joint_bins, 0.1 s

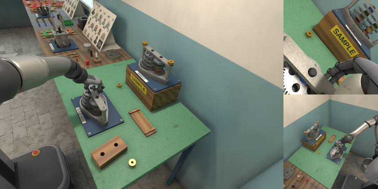R joints 145 45 35 129 72 50 -95, 461 -123 126, -1 0 -100, 100 -2 -1, 23, tips 14 21 104, 21 56 105, 6 57 105, -8 36 47. Torso joints 662. Base. Camera 301 -685 636, 46 59 -67, 84 -54 10

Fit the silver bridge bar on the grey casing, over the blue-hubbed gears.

128 128 128 128 128 128 128 27 128 123 130 128 130 129 128 130 129 128 128 128 128 128 128 128
